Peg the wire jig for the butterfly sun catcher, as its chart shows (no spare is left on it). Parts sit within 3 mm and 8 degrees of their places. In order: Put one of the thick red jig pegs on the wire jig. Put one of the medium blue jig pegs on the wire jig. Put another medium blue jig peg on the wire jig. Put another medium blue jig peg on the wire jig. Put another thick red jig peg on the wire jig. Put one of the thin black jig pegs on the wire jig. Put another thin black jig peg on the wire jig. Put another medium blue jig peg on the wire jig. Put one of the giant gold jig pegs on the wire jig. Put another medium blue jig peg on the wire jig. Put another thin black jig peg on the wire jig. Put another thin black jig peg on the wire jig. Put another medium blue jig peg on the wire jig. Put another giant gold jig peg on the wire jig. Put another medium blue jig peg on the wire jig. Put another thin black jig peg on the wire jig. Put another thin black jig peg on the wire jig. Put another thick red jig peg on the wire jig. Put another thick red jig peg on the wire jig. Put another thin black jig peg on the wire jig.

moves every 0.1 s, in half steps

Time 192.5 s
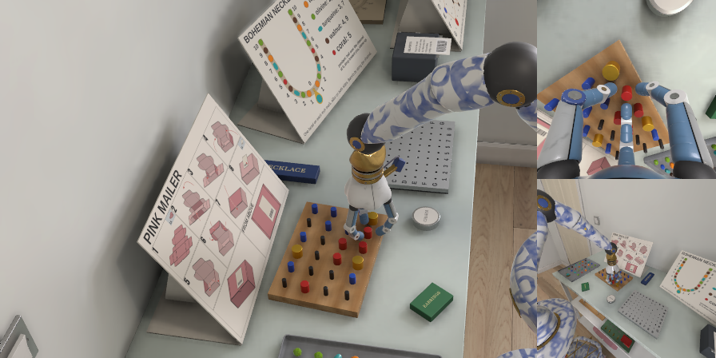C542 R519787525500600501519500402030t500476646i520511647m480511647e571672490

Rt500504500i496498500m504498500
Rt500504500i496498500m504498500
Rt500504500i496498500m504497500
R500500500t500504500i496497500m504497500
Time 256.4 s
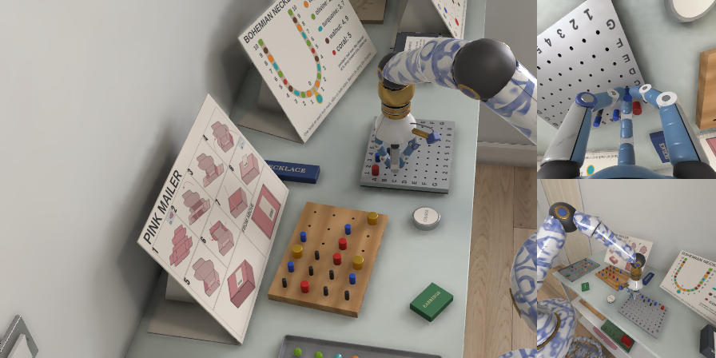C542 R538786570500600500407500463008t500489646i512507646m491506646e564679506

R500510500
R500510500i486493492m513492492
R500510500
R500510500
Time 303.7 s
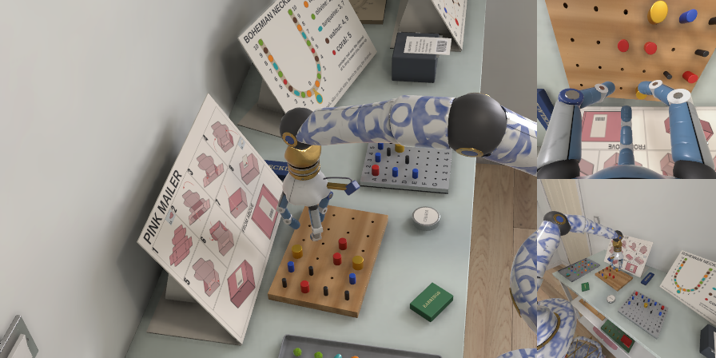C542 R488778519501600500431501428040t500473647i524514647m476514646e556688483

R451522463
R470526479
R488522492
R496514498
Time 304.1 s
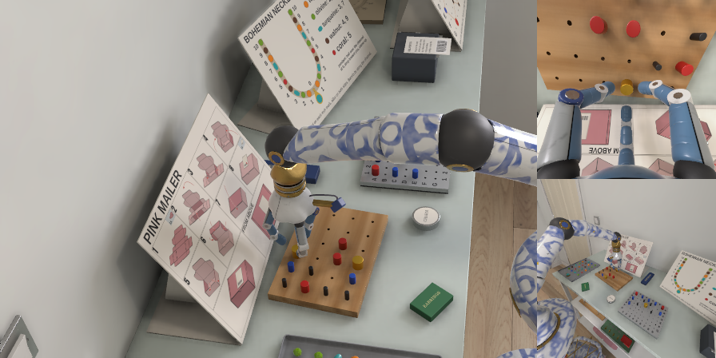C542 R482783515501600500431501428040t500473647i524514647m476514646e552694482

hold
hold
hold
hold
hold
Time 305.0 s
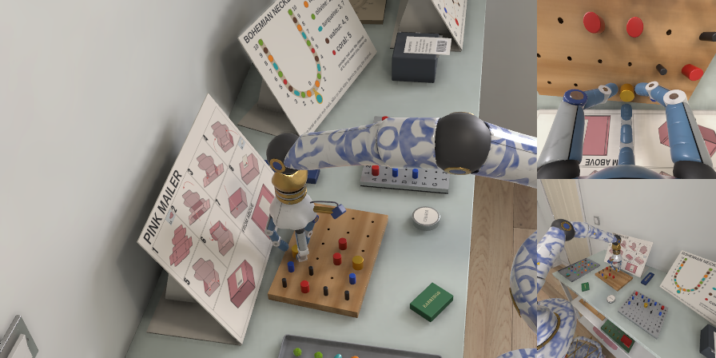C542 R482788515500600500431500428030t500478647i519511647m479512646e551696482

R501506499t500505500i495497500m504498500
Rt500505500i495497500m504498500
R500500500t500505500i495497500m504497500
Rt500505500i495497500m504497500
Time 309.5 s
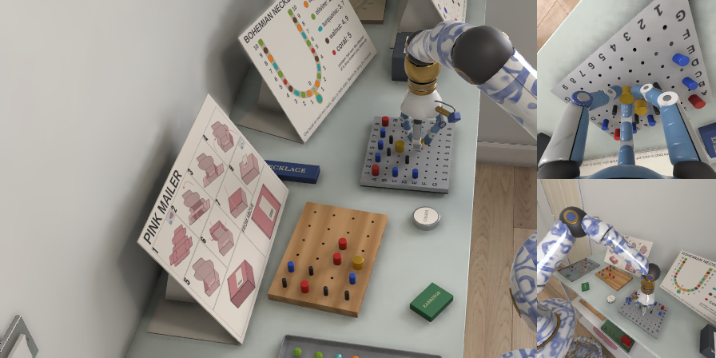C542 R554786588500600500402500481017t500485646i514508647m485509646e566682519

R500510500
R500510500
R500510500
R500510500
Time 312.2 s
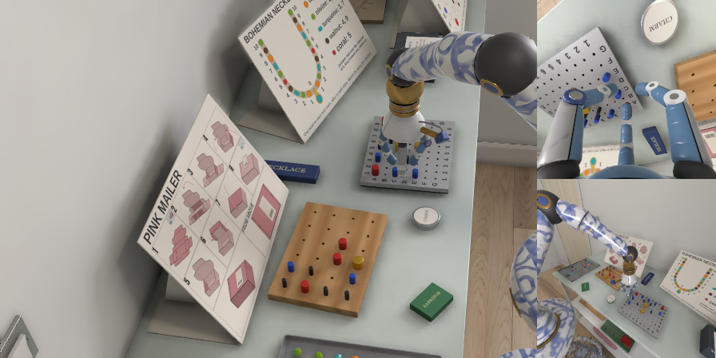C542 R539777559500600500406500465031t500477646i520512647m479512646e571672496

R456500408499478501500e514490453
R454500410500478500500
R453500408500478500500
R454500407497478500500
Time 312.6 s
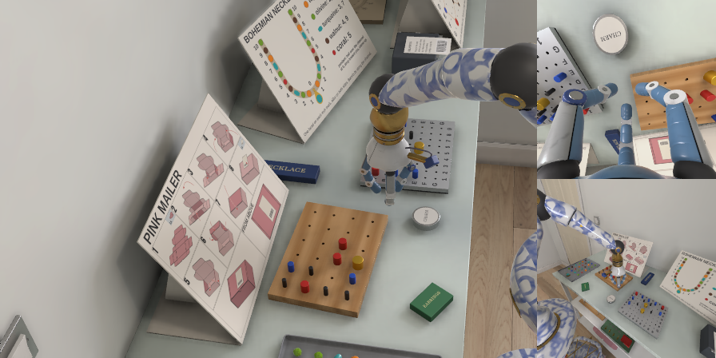C542 R529777538500600501414500450031t500477646i520512647m479512646e574670486

R456500408497480500500
R453498408499482501500
R453498408500484500500e501506456
R456500408500486500500e498510456
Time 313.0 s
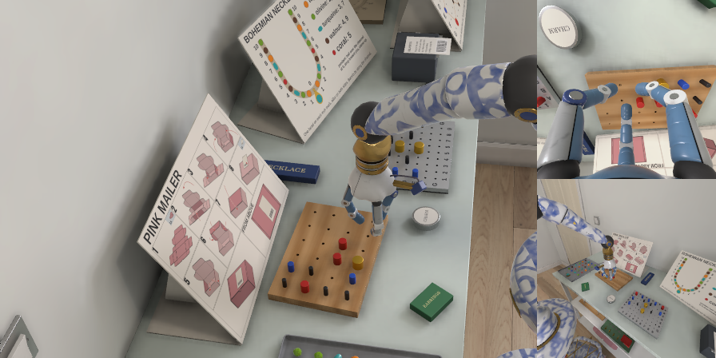C542 R520777518500600500421501438031t500477646i520512647m479512646e575670477

R457504410499490501500e497514460
R458506417499494501500
R464512430
R475522448
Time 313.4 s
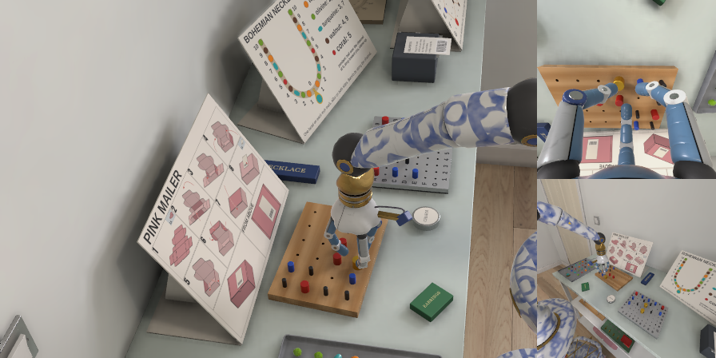C542 R511779499500600501425501434031t500477646i520512647m479512646e574674469

R485526468
R492522485
R497514497
hold
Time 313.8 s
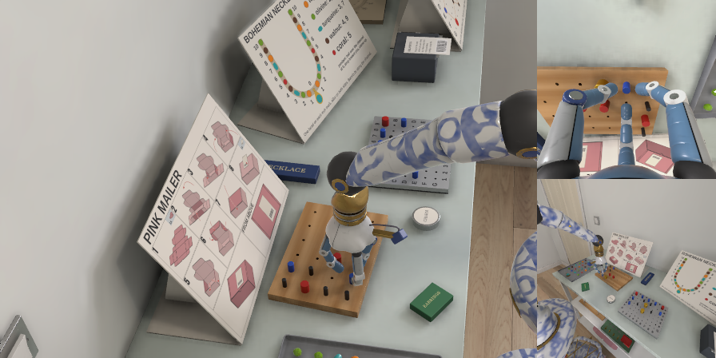C542 R509784495500600500425500434031t500477646i520512647m479512646e571677467

R501500501
hold
hold
hold
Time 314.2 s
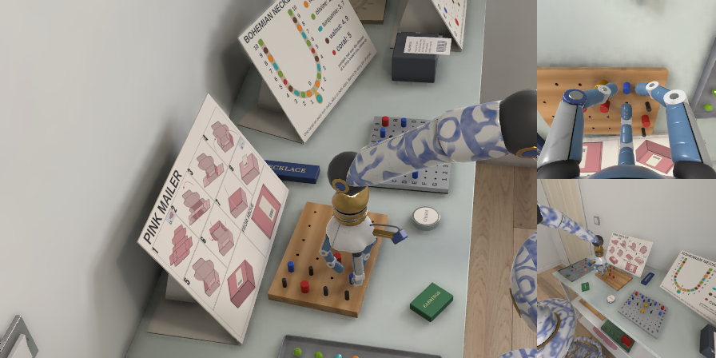C542 R509784495500600500425500434031t500477646i520512647m479512646e572677467

R500514500t500504500i495497499m504498500
R501526501
R501522501t500504500i495497500m504498500
R500514500t500504500i496498500m504498500
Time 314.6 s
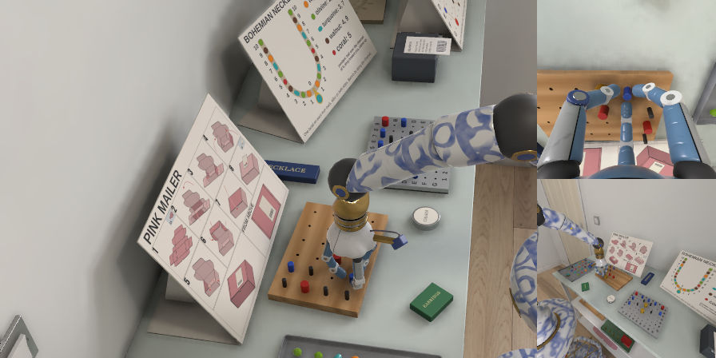C542 R509788495500600500425500434022t500481646i515509646m483510646e570678467

Rt500504500i497498500m504498500
Rt500504500i496498500m504498500
Rt500504500i496498500m504497500
Rt500504500i496498500m504497500
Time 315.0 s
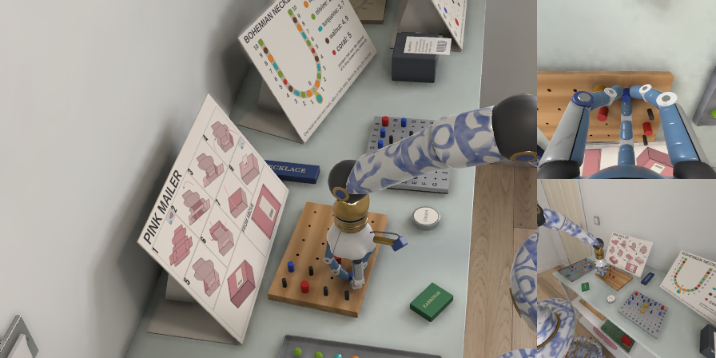C542 R509788495500600500425500434012t500486646i512507647m487507647e569678467

Rt500504500i496497500m504497500
R500498500t500501500i499499499m501499499
R501488501t500504498i494496496m506496496
R501474501t500508496i488493493m511494493
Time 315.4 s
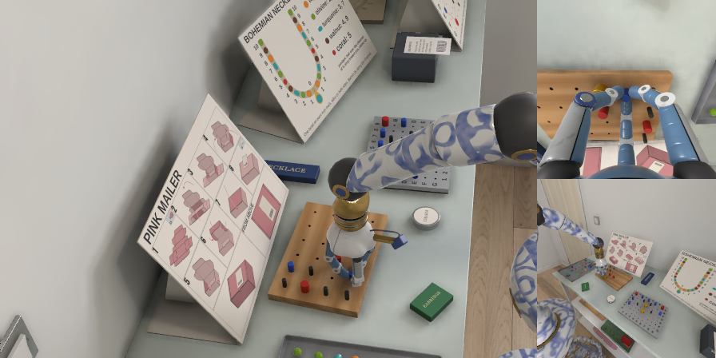C542 R509787495500600500425500434009t500487647i510506646m489506646e570678467

R501458501t500510494i486492492m514493492
R504450507i487493492e521482500
R515452532m513493493
R525462558500502500500m512493493
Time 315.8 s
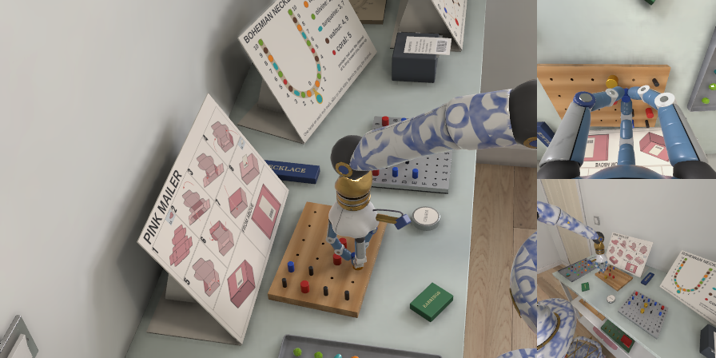C542 R511776500500600500425500434008t500488646i509506646m489506646e575673469

R535478581499504499500
R542492592500506497500
R541498594501506499500
R543500593500506500500e497494535
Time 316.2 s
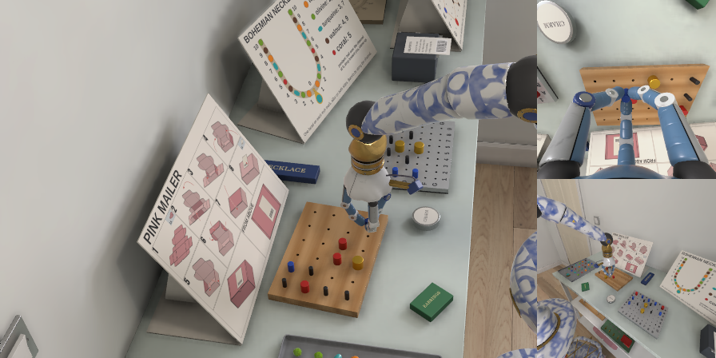C542 R520774520500600500422500437008t500488646i509506646m489506646e576670478

R543500593500508500500
R543500596501508499500
R543500596501508499500
R541500594501510499500
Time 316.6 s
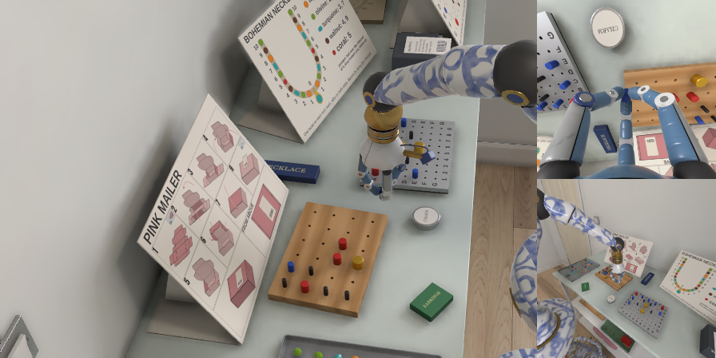C542 R529775541500600499418500443008t500488646i509506646m489506646e575669487

R541498594501510499500e488508543
R541498594500508500500e486510545
R543500596501508501500i489492493e487512549
R543500596503510500500
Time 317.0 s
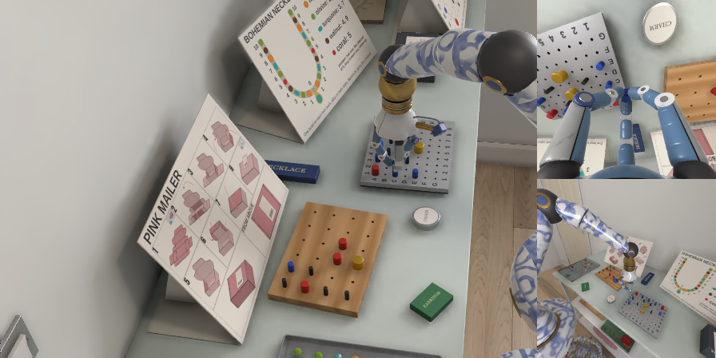C542 R538775562500600499414499448008t500488646i509506646m489506646e572671498

R543498593501508499500
R541498594501508499500
R541500594501508499500
R541500594501506501500e492526563
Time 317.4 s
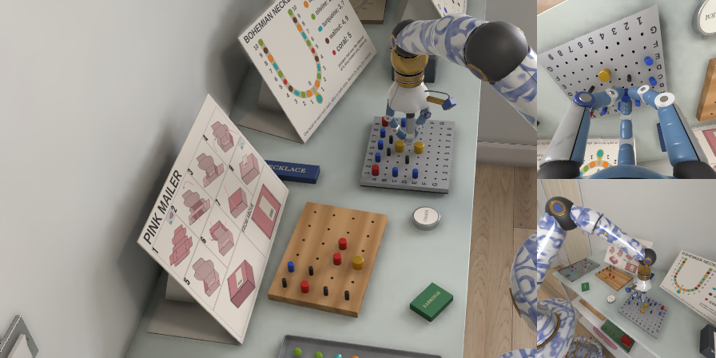C542 R547775583501600499412500453008t500488646i510505646m489506646e570676512

R541500594501506501500
R541502594
R538508587503502500500
R534514574
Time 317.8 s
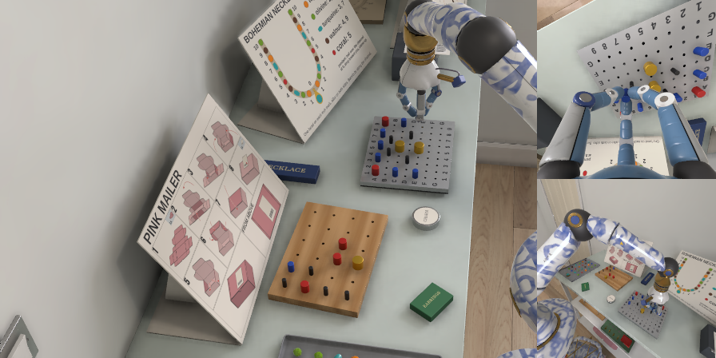C542 R555776603500600499410500456008t500488646i510505646m489506646e570683527

R525526555
R516536539
R506534519
R503528506e490518507
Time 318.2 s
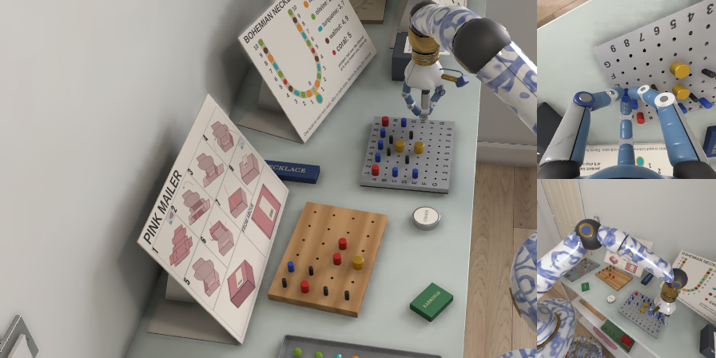C542 R559783610500600500410500456008t500488646i510505646m489506646e570689536

R500520500e490512501
R499514499
hold
hold
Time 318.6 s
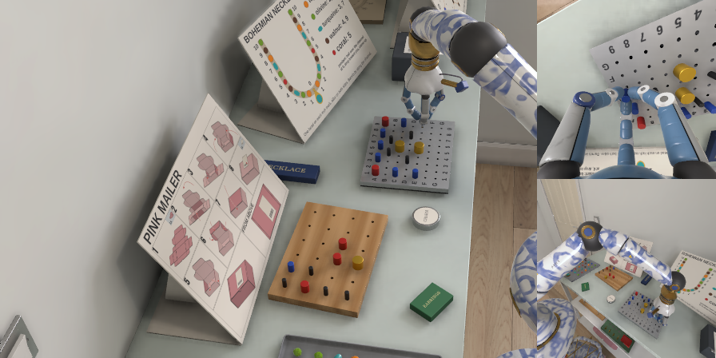C542 R558786610500600500410500456008t500488646i510505646m489506646e569690536

R500500500
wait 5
R500502497
R500506497
R500508500
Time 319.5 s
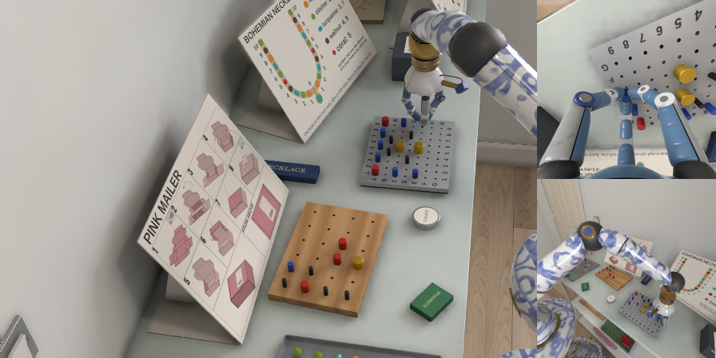C542 R559786610500600500410500456008t500488646i510505646m489506646e569690536

R500510500
R500510500
R500510500
R500510500
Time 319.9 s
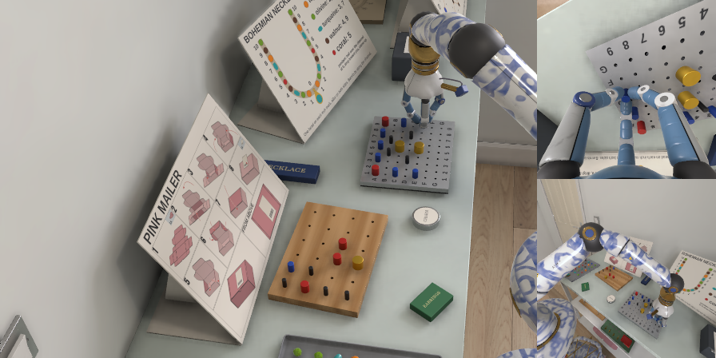C542 R559789610500600500410500456008t500488646i510505646m489506646e568691536

R500508500
hold
hold
Rt500505498i494496497m506497497
R500500500t500500501i499500500m500500501
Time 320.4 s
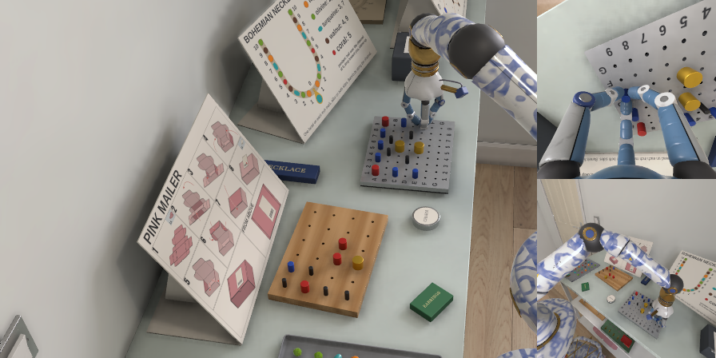C542 R559789610500600500410500456009t500487646i510506646m489506646e568692536

Rt500499500i501500500m499500500
Rt500499500i501501500m499501500
Rt500498499i502501499m498501499
Rt500497499i502501499m498501499
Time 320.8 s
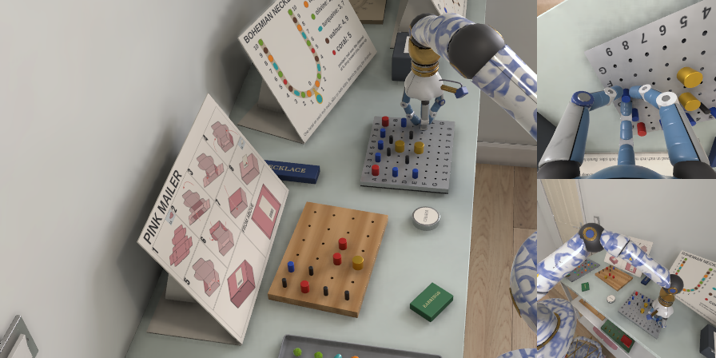C542 R559789610500600500410500456013t500485646i512507646m487507646e568692536

R500492500t500493500i507504500m494503500
R500480500t500495501m495503501
R500466500t500496501m496503501
R497456494
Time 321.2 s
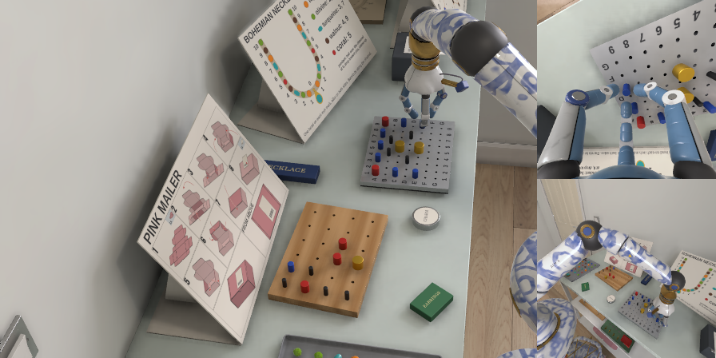C542 R558784610500600500410500456025t500479647i518510646m482510646e569690536

R482456471
R465462446499498499500
R452478425499494499500
R444492416500490500500e487476434
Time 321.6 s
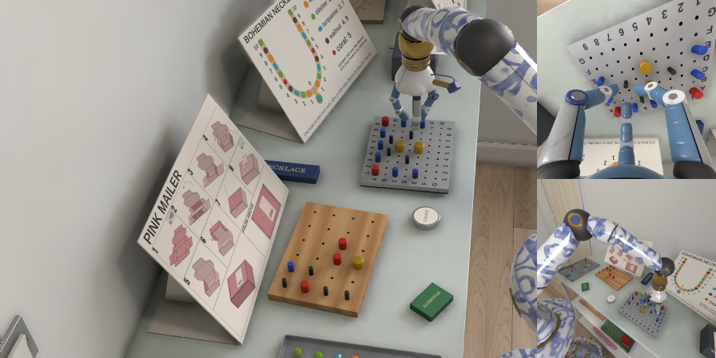C542 R550777597500600500412500453027t500479647i519511646m482510646e569683526

R441498413500486500500e487480434
R443500412497486500500e491482439
R443500412497484500500
R443500412499482499500
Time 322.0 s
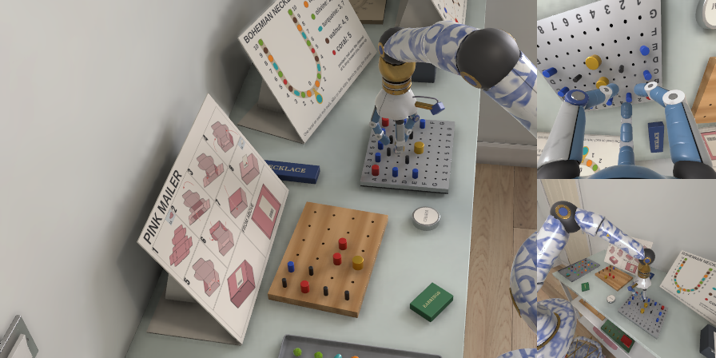C542 R537777577500600500418500443027t500479647i519511646m482510646e567678512

R443500412500482500500
R443500412499482501500
R441500413497482500500
R441500413499482499500e494500452
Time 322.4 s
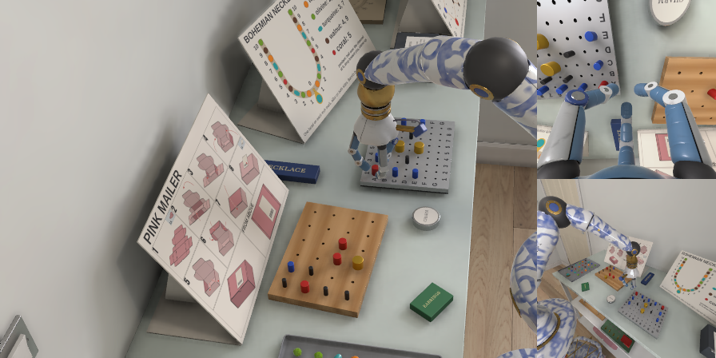C542 R525777558500600500427500432027t500479647i519511646m482510646e567676501

R443500412500482500500e493502450
R443500412499482501500e497502455
R442500415499484501500
R441500413500484500500
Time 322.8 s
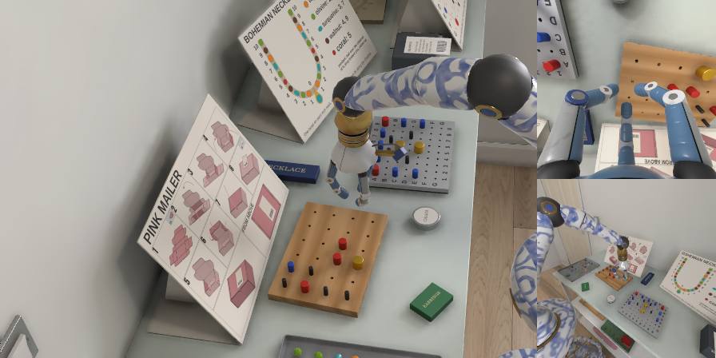C542 R512777538500600500436500423027t500479647i519511646m482510646e566676490

R443498412500486500500
R443498412499488501500
R443500412499490501500
R444500413500492500500e485522460
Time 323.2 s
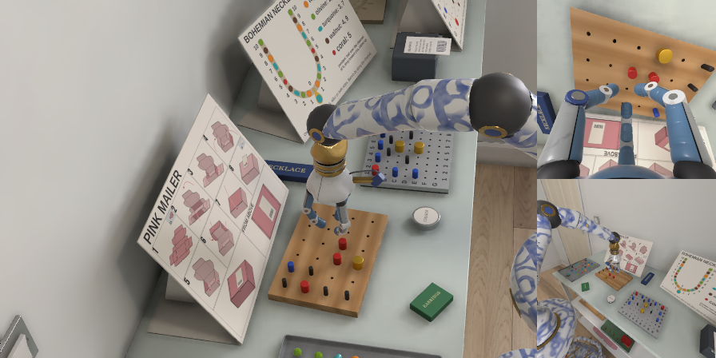C542 R500777519500600500443500418027t500479647i519511646m482510646e564679482

R445504418e482526462
R449510425499498501500e483528469
R461518441
R474524459
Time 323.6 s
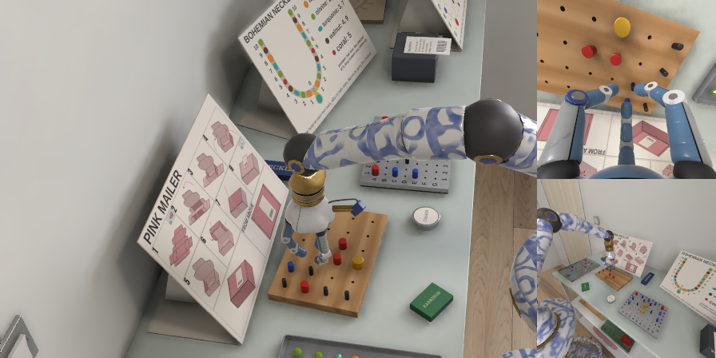C542 R490780503501600500445501417027t500479647i519511646m482510646e560685475

R487524479
R495518494
R500510500
hold
